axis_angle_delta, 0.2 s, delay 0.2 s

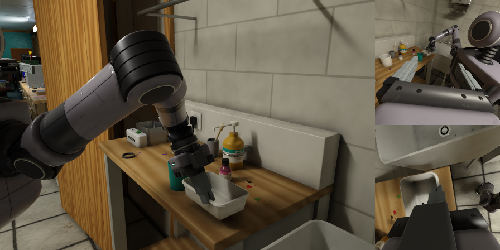R 194 -559 68, -22 -43 -87, -70 70 -17, 2. L 381 98 364, -32 -94 -12, -95 32 0, 94. Camera -379 -622 395, 95 18 -24, 19 -98 -1

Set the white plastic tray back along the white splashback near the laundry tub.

right position: 1.7 -2.3 0.0; rotation: -0.21 -0.97 0.09 0.1; gripper: 0.0
